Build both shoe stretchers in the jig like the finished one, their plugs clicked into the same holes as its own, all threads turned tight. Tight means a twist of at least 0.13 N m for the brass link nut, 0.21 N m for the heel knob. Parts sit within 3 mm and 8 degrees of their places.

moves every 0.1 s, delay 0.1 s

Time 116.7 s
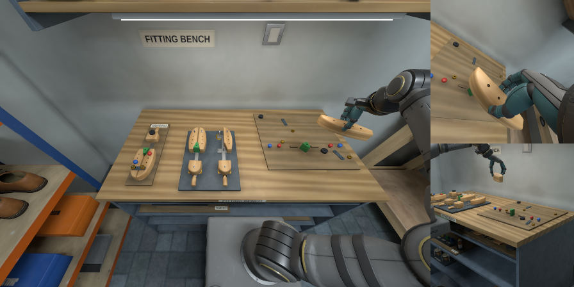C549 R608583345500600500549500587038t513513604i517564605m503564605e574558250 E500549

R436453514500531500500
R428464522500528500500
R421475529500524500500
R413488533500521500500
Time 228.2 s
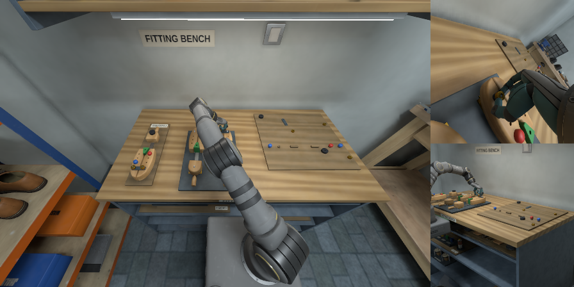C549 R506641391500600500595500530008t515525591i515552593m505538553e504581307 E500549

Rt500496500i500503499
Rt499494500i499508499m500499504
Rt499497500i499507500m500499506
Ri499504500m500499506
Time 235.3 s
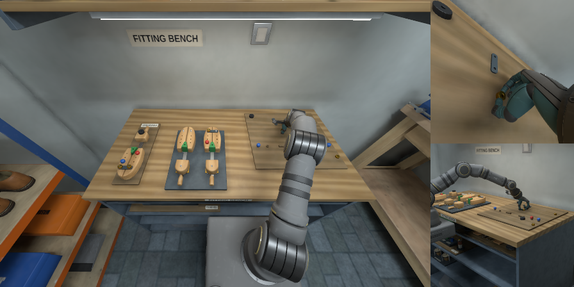C549 R597653405500600500543500590006t514525590i515551591m505536559e559579313 E500549

R492482499500497500500
R483477498500492500500
R469473497500485500500m500500498
R453472494500478500500
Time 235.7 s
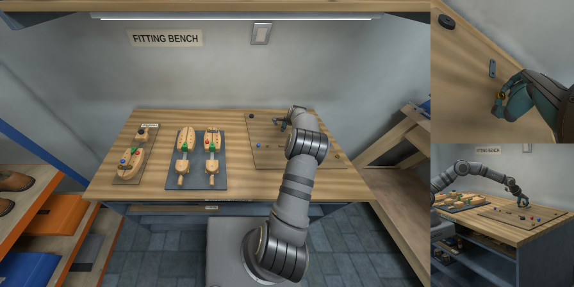C549 R595647404500600500539500592006t515525590i515550591m505536556e558575311 E500549

R439475492500473500500
R431479492500469500500m500501498
R428483492500468500500
R427487492500466500500
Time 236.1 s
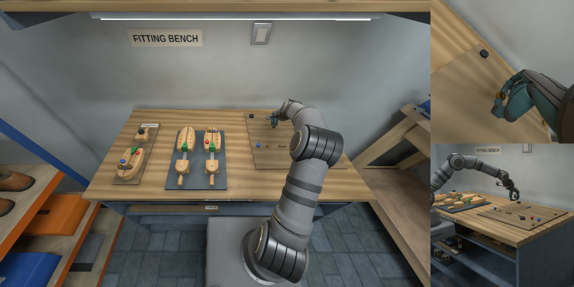C549 R575638402501600500509500600006t515525590i515550591m505537554e556566304 E500549

R427490491499466501500
R426493491499466501500
R426495491499466501500
R426497492500466501500
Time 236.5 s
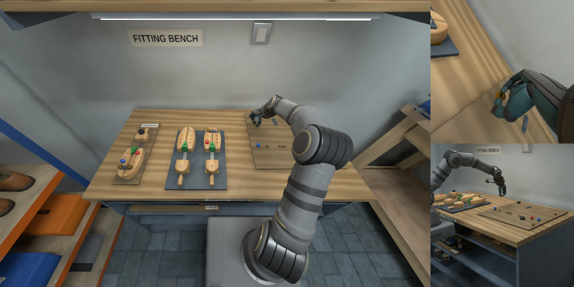C549 R548634399501600500467500595006t515525590i515550591m505538553e555563301 E500549

R426499492500466501500
R426501492500467501500
R431503492500469500500
R440505493500472500500
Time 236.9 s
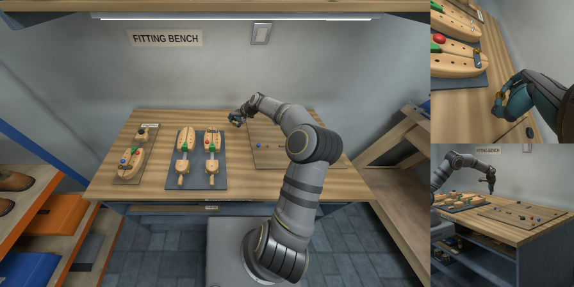C549 R521634396501600500431500572006t515525590i515550591m505538553e553566305 E500549

R454507494500478500500
R469508496500486501500
R483507498500492501500
R493504499
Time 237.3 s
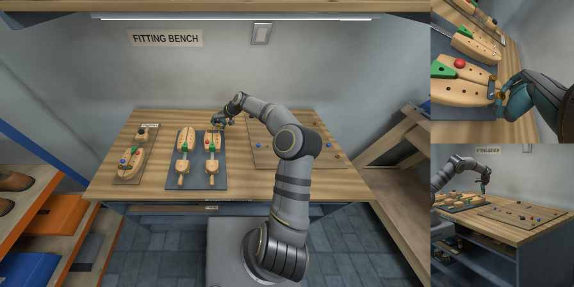C549 R502636394501600501413500549006t515525590i515550591m505538553e549571311 E500549

hold
hold
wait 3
R502499500
hold
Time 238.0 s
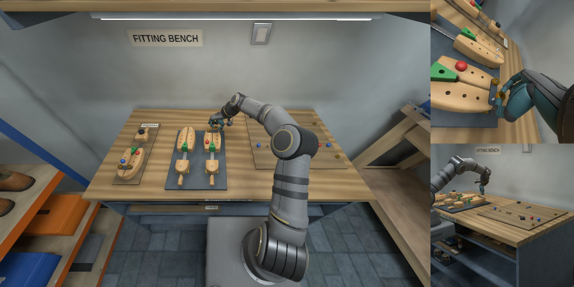C549 R500637394500600501411500546006t515525590i515550591m505538553e549572312 E500549

hold
hold
R500503500
R500506500499500500500
R500507500
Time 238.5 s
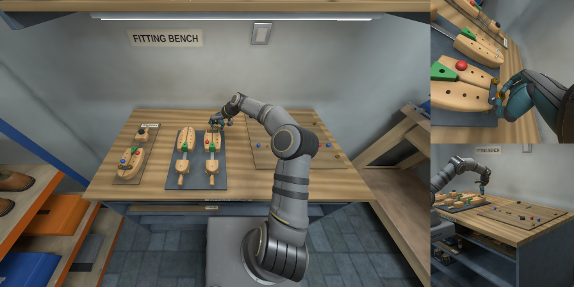C549 R500637394500600501411500546006t515525590i515550591m505538553e549572312 E500549

R500505500
R500503500
R500502500
R500503500
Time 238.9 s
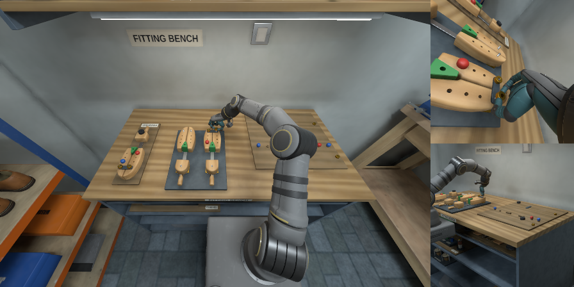C549 R500640394500600500411500546006t515525590i515550591m505538553e549573312 E500549

R500504500
hold
hold
hold
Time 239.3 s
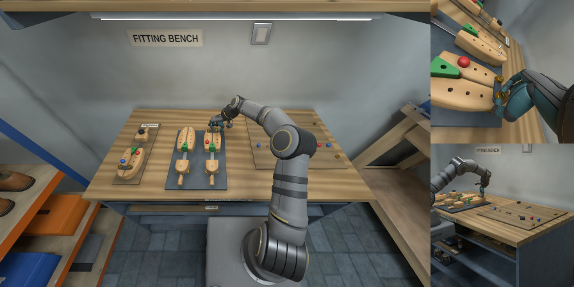C549 R500641394500600500411500546006t515525591i515550591m505538553e549574313 E500549

R501500500500512500500t500505498
R501500500500525500500
R501501499500542499500
R501502499500553499500
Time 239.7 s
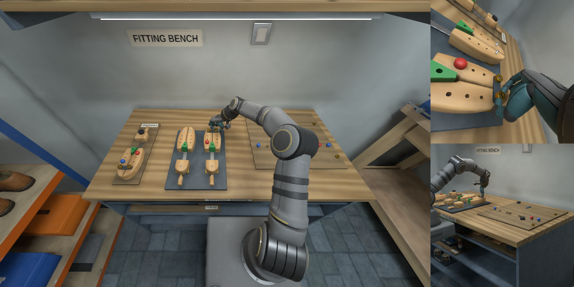C549 R500641394500600500418500557006t515525590i515550591m505538553e548571311 E500549

R502501499500559499500
R502500499500559500500
R502499499501559500500
R502499499501561499500
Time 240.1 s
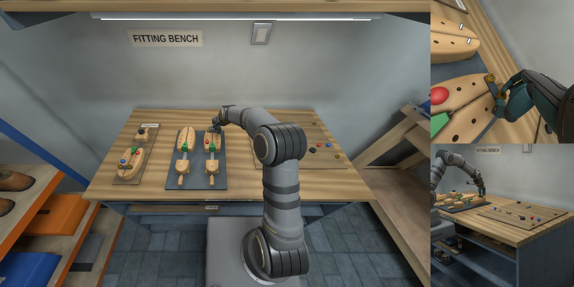C549 R501641393500600498473502596006t514526590i515550591m505538553e530561301 E500549

R502498499501563499500
R501498500501564498500
R501498499501564498500
R500498499501562498500
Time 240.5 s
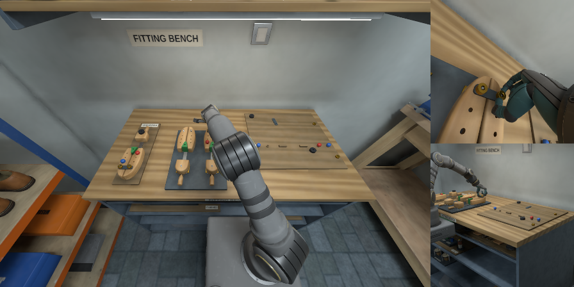C549 R501641393499600499548502588006t514525590i515550591m505538553e508567297 E500549

R500499498501545498500
R500500499500524499500
hold
hold
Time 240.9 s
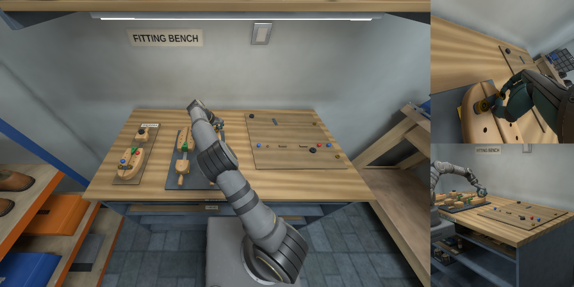C549 R501641393500600500589500545006t514525590i515550592m505538553e501580303 E500549

hold
R500497500500498500500t501503499i500497499
R500495501500493500500t500501500i500499500
R500494501500475500500t500499500i500501500
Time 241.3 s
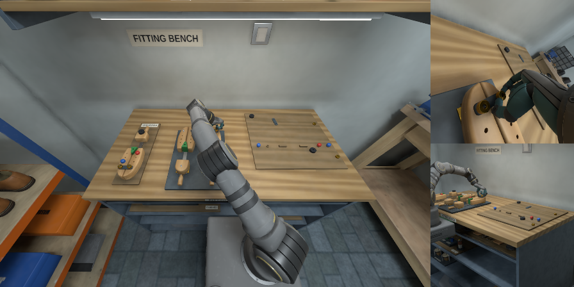C549 R501641393500600500589500545006t514525590i515551592m505538553e501581304 E500549

R501495501500455500500t500498500i500501499
R501497500500440500500t500498499i500502499
R501499500499436501500t500497500i500503500
R500500501499436501500i500503500
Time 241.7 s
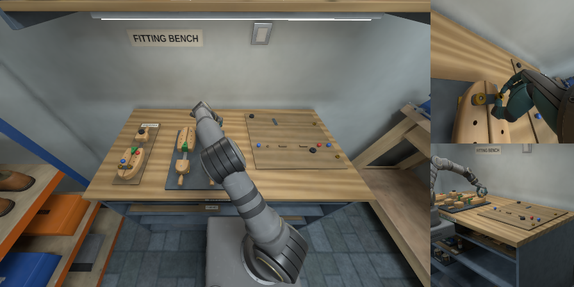C549 R501640393500600499560500580009t514523590i515552592m505538553e505569298 E500549

R500500501500438501500t500499500
R500499501501439501500i500502500m500499504
R501499501501440501500t500501500m500499506
R500497502500439501500m500499506
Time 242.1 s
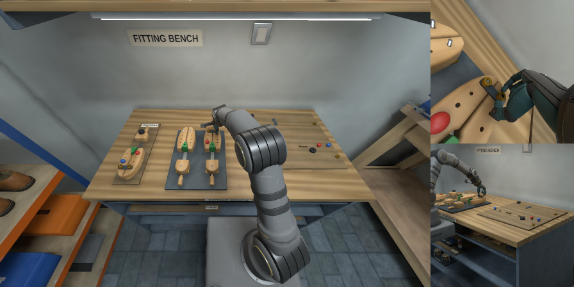C549 R500640393501600498484502599012t514521590i515555592m505537554e525561299 E500549

R500497503500438502500m500500505
R501498503500447503500
R502501502500462503500m500500502
R502502501500480502500
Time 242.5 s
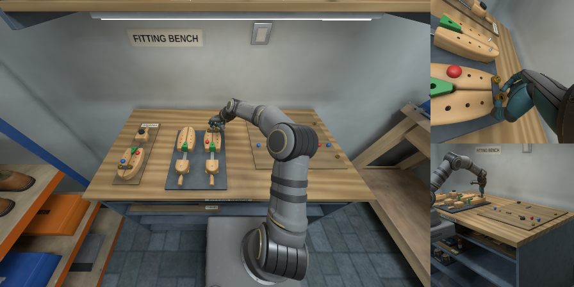C549 R500640393502600500421501562011t514522590i515556592m505536561e545568309 E500549

R501502500499491501500m500500501
hold
hold
hold
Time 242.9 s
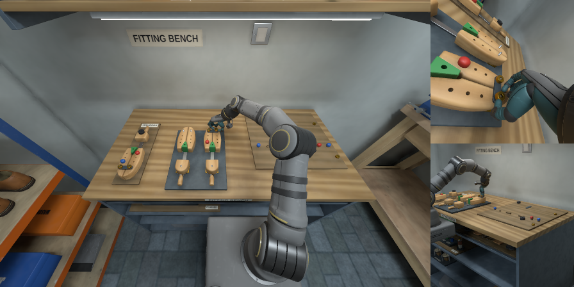C549 R500641394500600500411500546011t514522590i515556592m505536562e548573312 E500549

hold
R500499500500501500500t501501500i500498500
R500498500t501505500i500495500
R500498500500502500500i500495500
Rt500499500i501495500
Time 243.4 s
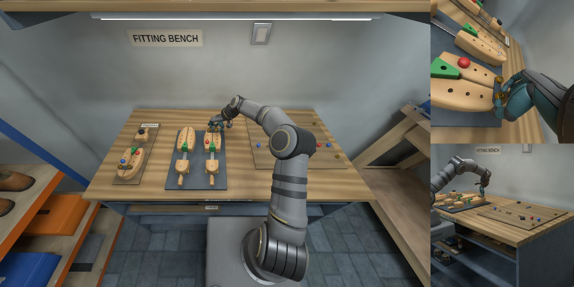C549 R500640394500600500412500547008t515524591i515553592m505536562e548573312 E500549

R500499500500503500500i501495500
R500499500500507500500t500500499i500499499
R501500499500523500500t500505498i500498498m500500499
R502500499500541500500m500500497
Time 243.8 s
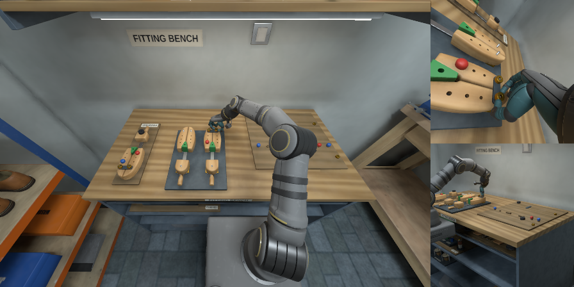C549 R500640394500600500415500552008t514523591i515550592m505536562e548572312 E500549

R501500499500552500500t500503499
R501500499500556500500t501503499i500497499m500500497
R502500500500557499500m500500497
R502499500501557499500t501503499i501496499
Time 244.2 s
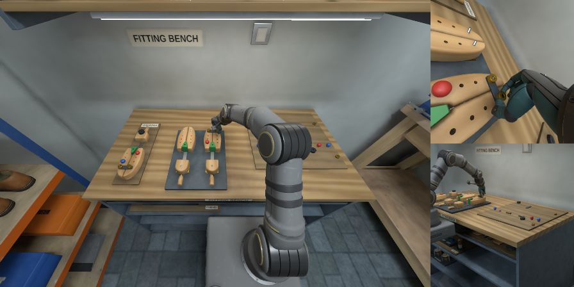C549 R501641393500600498463501593006t514525590i515551591m505536559e536562303 E500549

R502497500501557499500t501504499i501495498m500500497
R501497500501557499500i501494497
R501496500501557499500t501504498m500500497
R501496499501557498500t501506498i501492497
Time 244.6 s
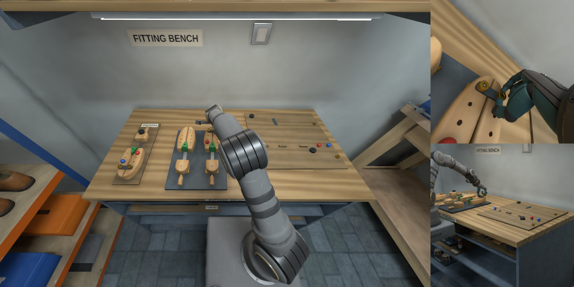C549 R501641393499600498533502594005t514525590i515550592m505536555e513564297 E500549

R501496499501557498500m500501498
R500498499501554498500i501493496
R500499499500537499500m500501499
hold
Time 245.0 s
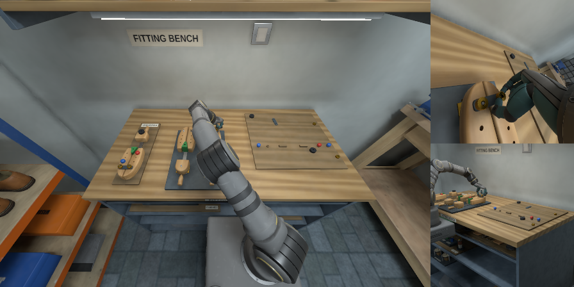C549 R501640393500600500586500552006t514525590i515550593m505537553e501577301 E500549

Ri501494496
Rt501504499i501496497
Rt501503499m500500501
Rm500500502
hold
R501497499m500499502
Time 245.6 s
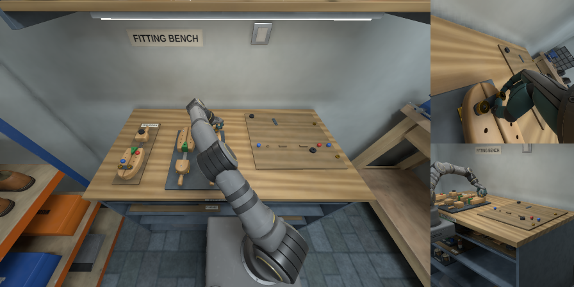C549 R501641393500600499589500545006t515525591i515550592m505538554e500581304 E500549

hold
R501497500
hold
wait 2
R502497500501499500500t500501500i500498499
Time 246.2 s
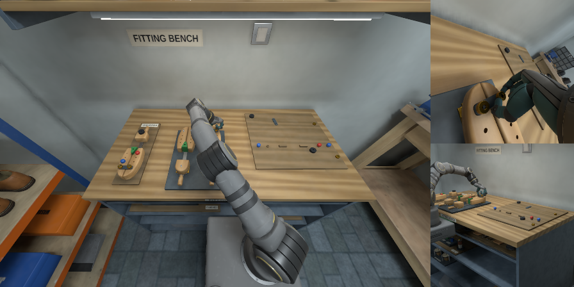C549 R501640393500600499589500545006t515525591i515550592m505537555e500581304 E500549

R501496499500494500500t500501500i500499500
R501496500500475500500t500499499i500501500
R501497501500454500500t500498500i500502500
R501498500500440500500t500497500i500503500
